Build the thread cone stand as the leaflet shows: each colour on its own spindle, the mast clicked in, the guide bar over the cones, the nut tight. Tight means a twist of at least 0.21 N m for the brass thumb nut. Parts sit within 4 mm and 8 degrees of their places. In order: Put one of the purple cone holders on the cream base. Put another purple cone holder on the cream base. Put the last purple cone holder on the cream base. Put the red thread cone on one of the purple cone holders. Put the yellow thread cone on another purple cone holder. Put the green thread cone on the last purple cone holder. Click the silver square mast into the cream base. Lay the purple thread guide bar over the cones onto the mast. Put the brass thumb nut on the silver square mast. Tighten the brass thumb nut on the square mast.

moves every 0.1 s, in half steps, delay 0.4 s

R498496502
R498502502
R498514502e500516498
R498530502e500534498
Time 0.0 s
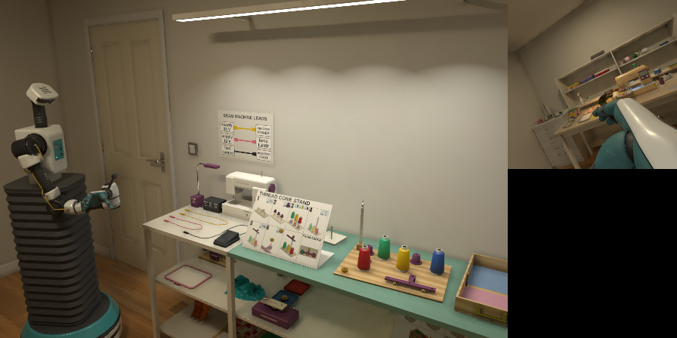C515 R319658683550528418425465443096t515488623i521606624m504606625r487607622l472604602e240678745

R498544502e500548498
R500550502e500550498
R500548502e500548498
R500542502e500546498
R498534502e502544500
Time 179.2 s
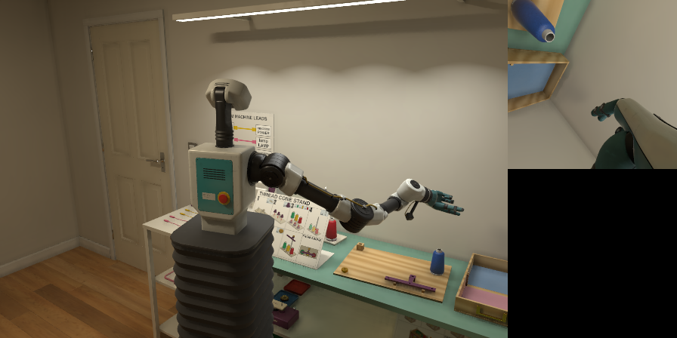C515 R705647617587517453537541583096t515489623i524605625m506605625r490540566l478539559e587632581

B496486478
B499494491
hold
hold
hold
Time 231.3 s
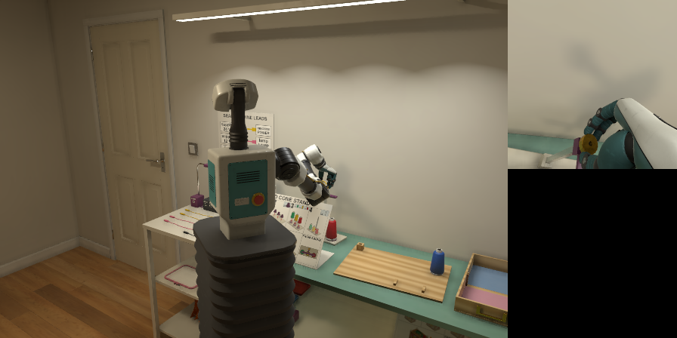C515 R593660753500600501591500542021t514528624i524564625m506563625r490541557l479541552e562638665

hold
Rt506518495r500501500
hold
Rt504513497i499494498m500495498
Rt501504499i500498499m500498499r500499500
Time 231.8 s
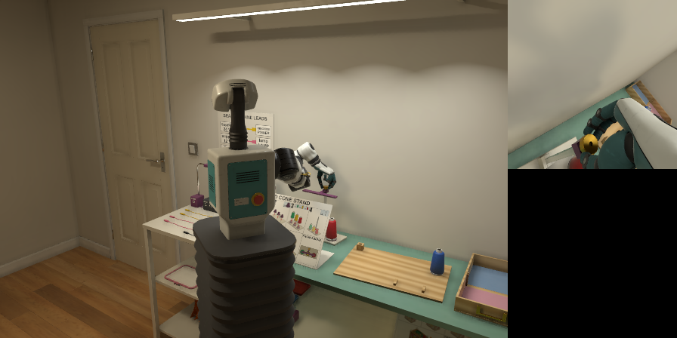C515 R592660753500600500599500486020t513528624i524563625m506564625r490542556l478542551e547627679

R499496498500492500500t500499500i500501500m500501500
R497496497499466502500t500497500i500503500m500503500
R497496497499440502500t500495500i500506500m500506500l500500501
R497496497499422502500t501496500i500506500m500506500r500498503l500499501
R499496496500410500500m500504500r500499506l501498505
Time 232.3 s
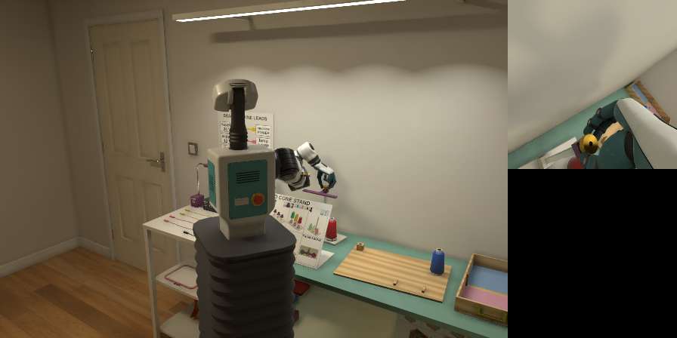C515 R592660753500600500599499486021t513528624i524564625m506564625r490543556l478542551e546627679

R497496495500400500500t502500500m500501500r500499505l500499503
R497496495499394502500l501499506
R497496497499394502500i499500500r500501504
R497496497499394502500r500500504l501499504
R495496496501398502500l500500502
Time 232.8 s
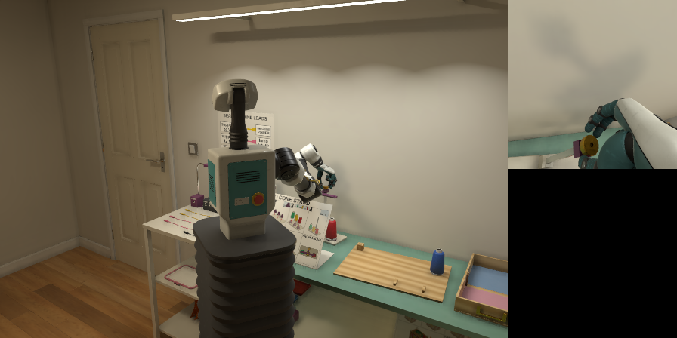C515 R593660753501600500592500538034t514522624i524570625m506571625r490540559l478540553e560638667

R496494499501408502500r500500502l500500501
R498494499501418502500r500500501
R500494500501424502500
R502494501499426502500
R501496498499426502500
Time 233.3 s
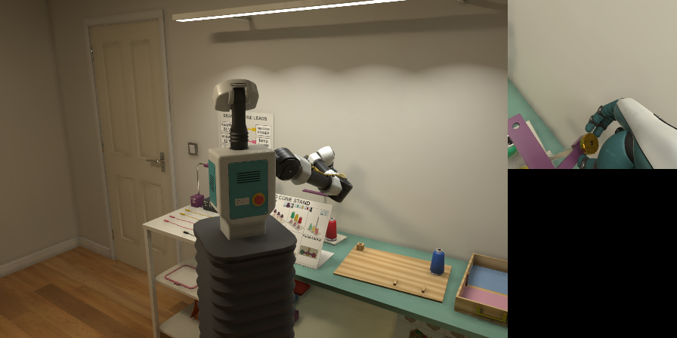C515 R592660752501600499523500597033t515523624i523571625m506571625r490540565l479539559e587627649

R494496498501448502500
hold
R497496495500496500500
hold
hold
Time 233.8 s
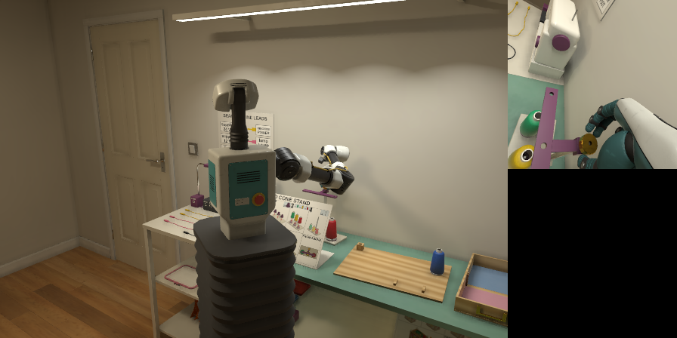C515 R592660753501600500456501590033t515523624i523571625m506571625r490540566l479539560e586621655

Rt500509500i500492500m500491500
Rt500503500i500499500m500499500
R497496495499502498500t500509498i500497499m500496498r500500498l500500499
R497496495499506498500t501513496i500497499m500496498r500500497l501500497
R499496498500532500500t501516496i499494499m500494498r500500497
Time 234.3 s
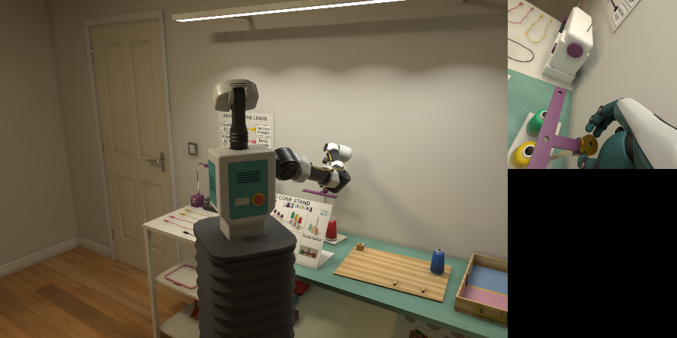C515 R592660753500600500447500585033t515523624i523571625m506571625r490540566l479539560e584621657

R498494499500558500500t502514496r500500497l501501497
R495494496502570501500t502516496i499493499m500495499r500500497
R494494498502574501500m500494498r500500497l500500498
R496496499500578500500i499492498r500500497l500500498
R496496501500584500500m500493498l500500498
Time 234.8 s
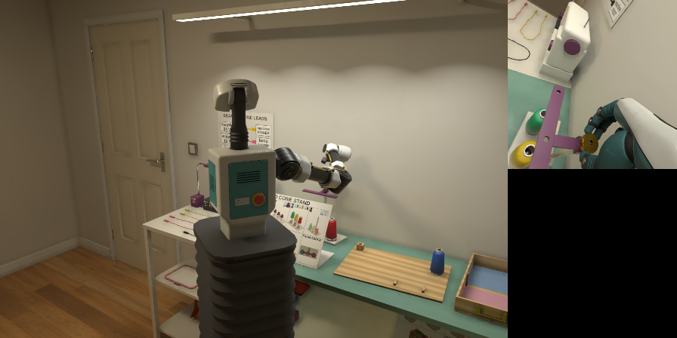C515 R593660752501600499455501589022t515529624i524566625m506565624r490540563l479539557e586621655

R496496501501594498500r500501497l500501498
R498496501501602498500
R498496499501606498500
R498496499498606499500t504517495m500495498r499501499l500501498
R498496499498606499500
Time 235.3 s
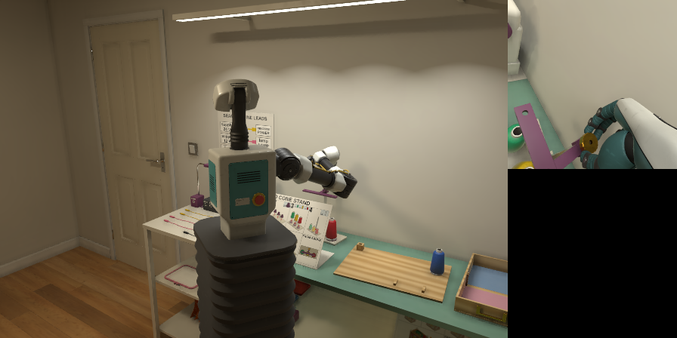C515 R592660752500600499521501598021t514529624i523565625m506565624r490540559l479540554e588626649

R498496499498600499500
R498496499497588497500r500502499
R499496498497578497500
R497494497499552498500
hold
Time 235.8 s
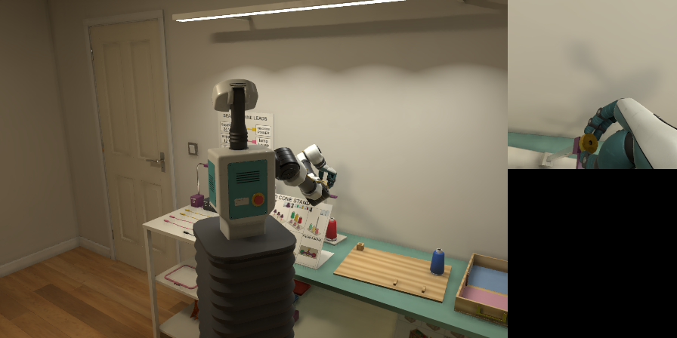C515 R592660752499600500591501542021t514529624i523565625m506564624r490542557l478541551e562638665

R499496498500506500500
hold
hold
Rt503510498i500496499m500497499
R499494498498492499500t500502500i500499500m500499500
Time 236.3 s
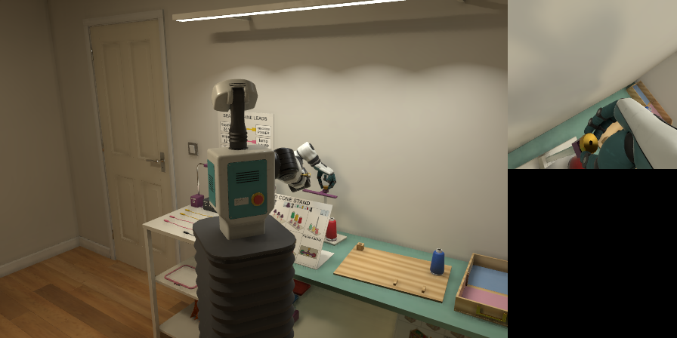C515 R592660753500600500599500487021t514529624i523565625m506564624r490543556l478542551e547628678

R499494498500468500500t500498500i500502500m500502500
R499496498499442502500t500497500i500504500m500504500
R497496495499424502500t500496500i500505500m500504500
R497496495500410500500i500502500m500503500
R497496495500400500500m500501500
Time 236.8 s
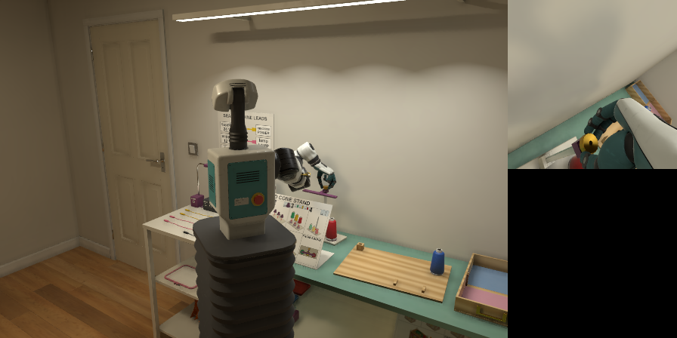C515 R592660753500600500599500488022t513528624i524565625m506565625r490543556l478542551e547628678

R497496495500394500500t501499500i500501500m500501500r500498504l500499504
R497494497499394502500i500501500r500499503l500499503
R497496497499394502500m500501500r500498507l501498505
R497494497499396502500t501500500r500499504l500500503
R496494499501406502500r500500504l500500503
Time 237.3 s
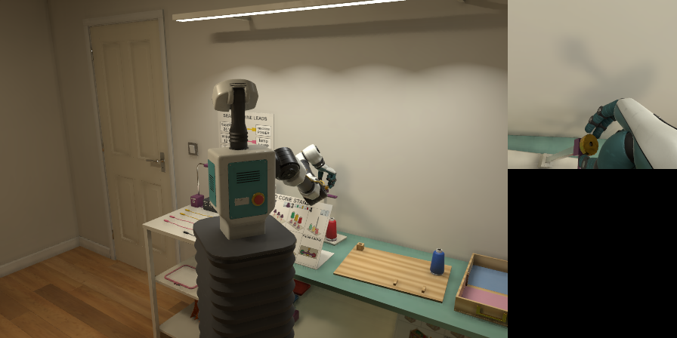C515 R592660753500600500584500554031t513523625i523569625m506569625r490543556l478542551e566638663

R498494499501416502500r500500502l500500503
R500496500501422502500r500500502l500500502
R502494501502424501500
R501496498500426500500r500500502l501500501
R497496497500446500500r500499501
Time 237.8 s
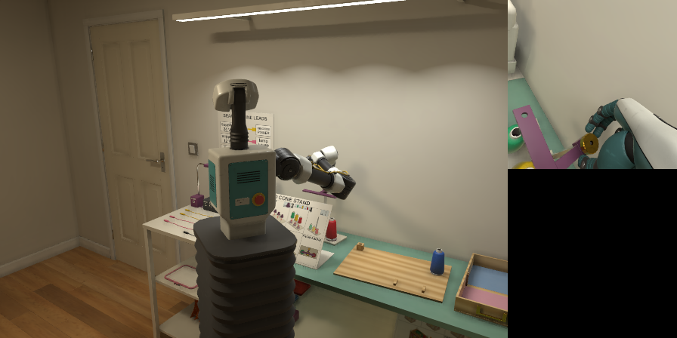C515 R592660752501600499509501600032t515523625i523570625m506570625r490541563l478540556e589624649

Rr500499501
R497496495500494500500l500499501
R497496495
hold
Rt500506500i500492500m500493500
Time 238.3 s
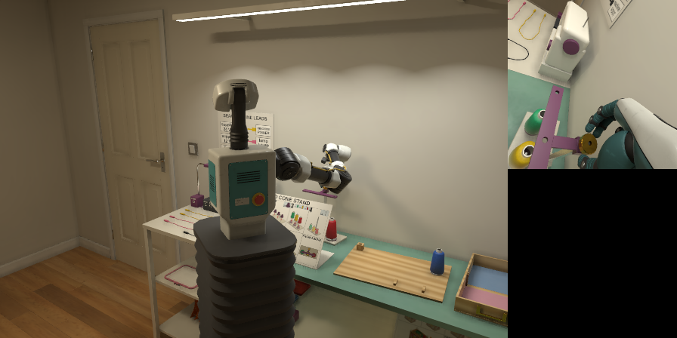C515 R592660753501600500448501586032t515523625i523570625m506570625r490541566l479540559e585621657

R499496498502502501500i500490500m500490500
Rt500501500i500495500m500496500
Ri500496500m500496500
R499498498500510500500t501508498i500498499m500499499l501500499
R499498496500538500500t501515496i499495498m500496498r500500497l501500497
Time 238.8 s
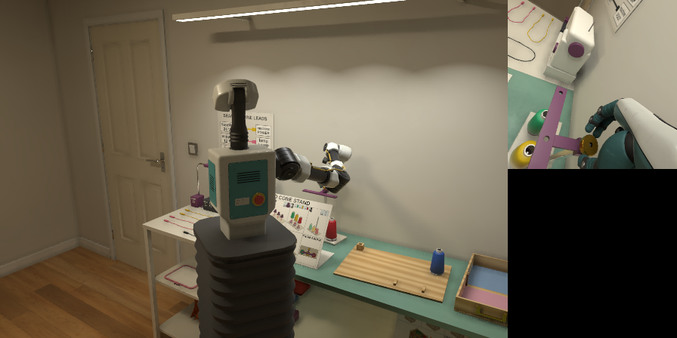C515 R592660753501600500446501584030t515524625i524569625m506569625r490540566l478539560e584621658

R499498496500562500500t502521494i499493497m500494497
R497496495502572501500r500500497l501500497
R497496497502576501500t502518495i499492498m500492497r500500497l501500497
R496496499500578500500i498492498r500500497
R496496499500586500500t503517496r500500497l500500498
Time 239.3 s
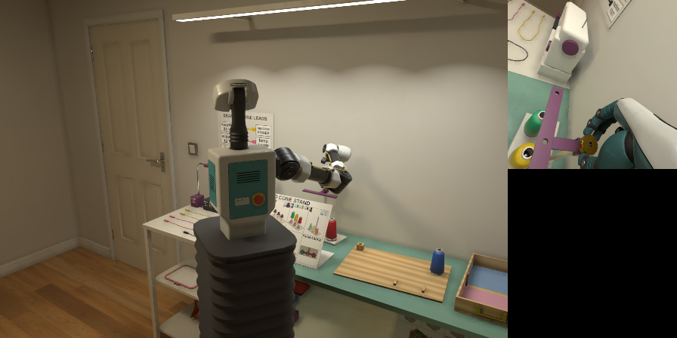C515 R592660753500600500457500590022t515526624i524563625m506563625r490540565l479539559e587621654

R496496499500596500500r500500497l500500498
R498496499500604500500
R498496499500606500500r500501498l500501498
R497498497498606499500
R497498497498606499500
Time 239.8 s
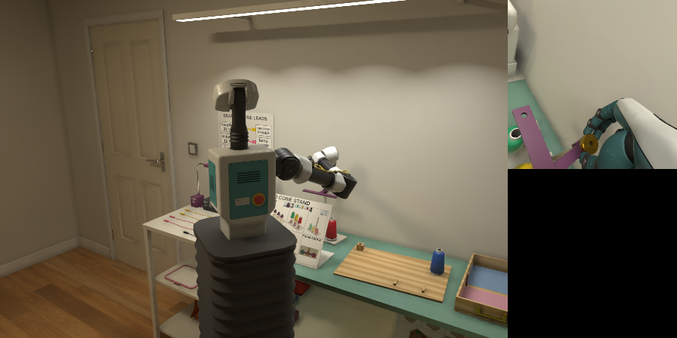C515 R592660753500600500524500597021t514528624i524563625m507564625r490540560l479539555e588626649

R497496497498598499500r500501499l500501499
R497496497498586499500
R497496495498574499500
R495496495498546499500m499492497r499501499l500501499
R495496495498518499500
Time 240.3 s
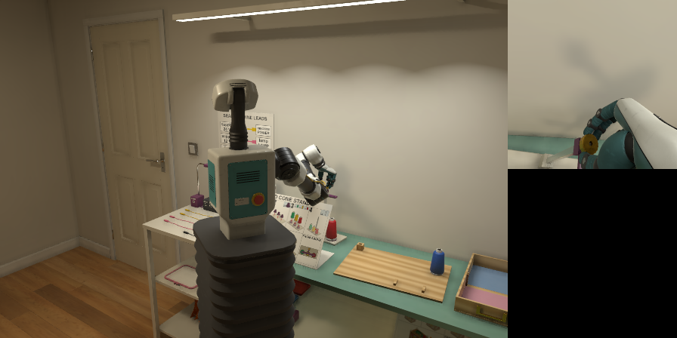C515 R592660753500600501592500538021t515527624i524563625m507564625r490540558l479540552e561638666

Rt503512497i499495498m500494498r499501499
Ri499494498m500494498r500502499
R497496497500500500500
R497496497
hold
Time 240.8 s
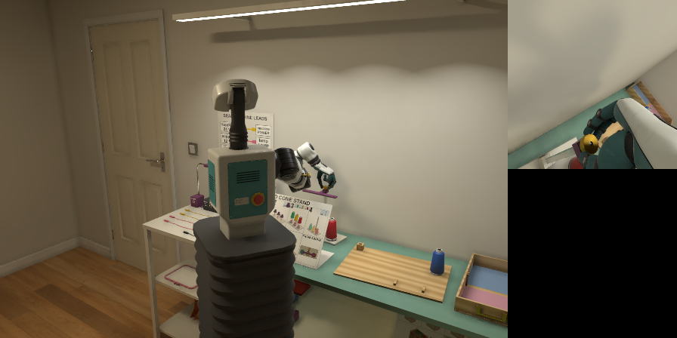C515 R592660753500600500599500487021t515528624i524563625m506564625r490542556l478542551e547628678

Rt501506499i499497499m500497499
Rt500499500i500499500m500499500
R499496498500484500500t500498500i500502500m500502500
R499496498500454500500t500496500i500504500m500504500
R499496496500430500500t500495500i500506500m500506500r500498502l500499501
R499496496500414500500t500497500m500505500r500499503l501498505
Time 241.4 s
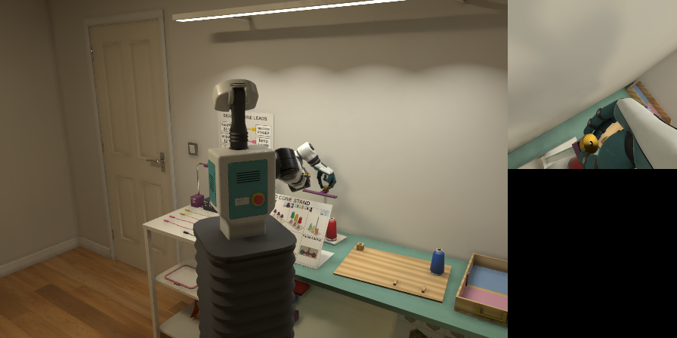C515 R592660753500600500599500487022t515527625i524564625m506565625r490543556l478542550e547628679

R499496496502404501500m500502500r500498506l500499504
R499494496502396501500r500499504l501498504
R499494498500394500500r500497504l500499504
R497494497499394502500r500498503l501499504
R497494497501396502500r500499503
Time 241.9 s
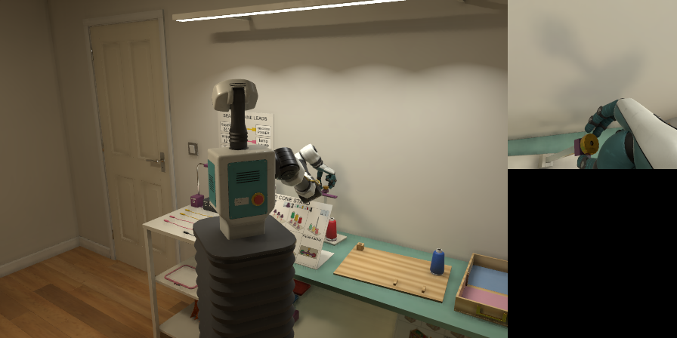C515 R592660753501600500592500539033t515522625i524570625m506571625r490542558l478540553e558637668

R498492499501404502500
R498492499501416502500t500501500l500500501
R500494500501422502500r500501501
R502496501501424502500r500501501
R502494501501426502500r500501501
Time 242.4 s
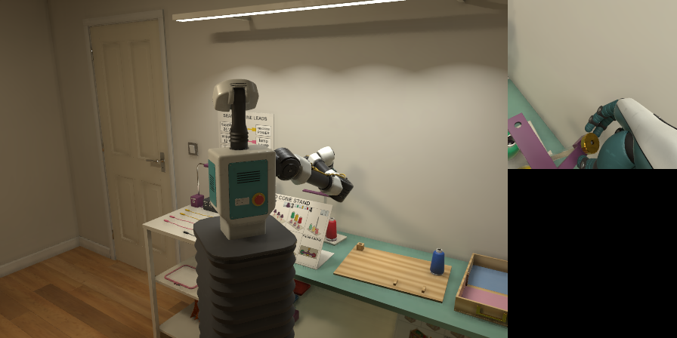C515 R592660752501600500523500597034t515522625i524571626m506571625r490539564l479539559e586629650

R498496499502436501500
R497496497502462501500
hold
R497496495
hold
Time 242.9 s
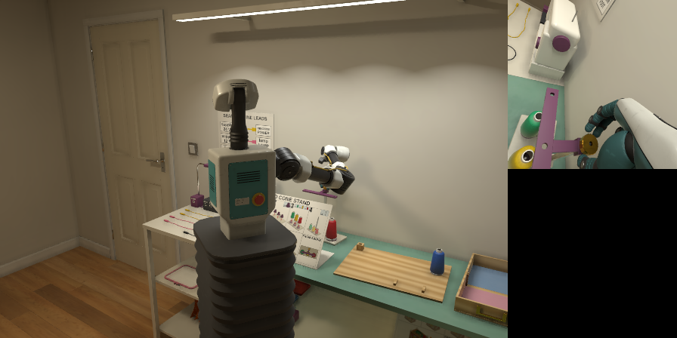C515 R592660753500600500456500590033t515523625i524571626m506571625r490540566l479539559e588621653

Rt500504500i500496500m500496500
Rt500505500i500494500m500489500
R499496496499502498500t499505500m500495500
Rt499500500i500494500m500494500
R499494498498502499500t500503499i500499500m500498499
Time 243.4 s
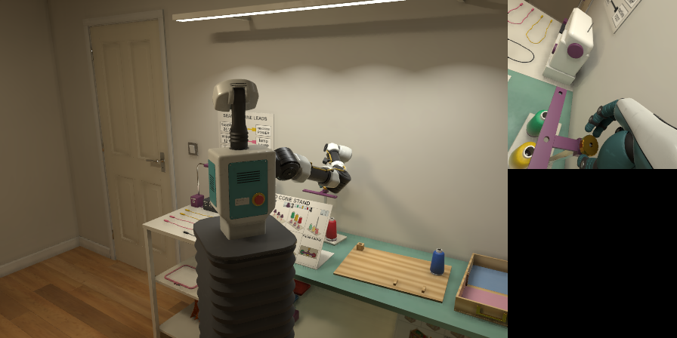C515 R592660753499600501446499584033t515523625i524571626m506571625r490540566l479539559e585621657

R499496498500524500500t500509498i499497499m500494498r500500499l500500499
R499496496500554500500t501516496i499495498m500492497r500500497l501500497
R498496493500570500500t501519494i499493497m500491496
R497496495500576500500t502518495i499493498r500500497l501501497
R497494497500578500500i499492498m499489495r500500497l501501497
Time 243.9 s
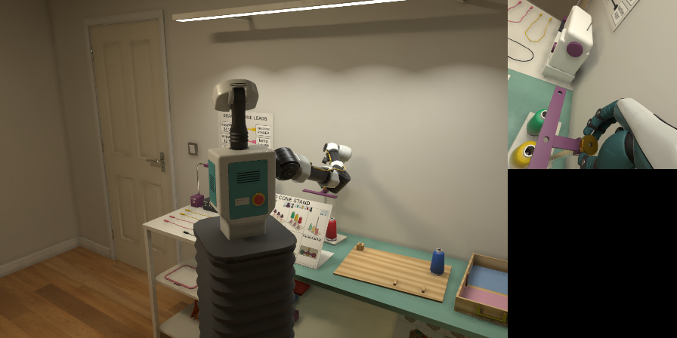C515 R592660753500600499449501586023t515525625i524564626m506564626r490540566l479539559e584621657

R496496499500582500500
R496496499500592500500r500500497l500500498
R497496497500602500500
R499496498500606500500r500501497l500500498
R499496498498606499500
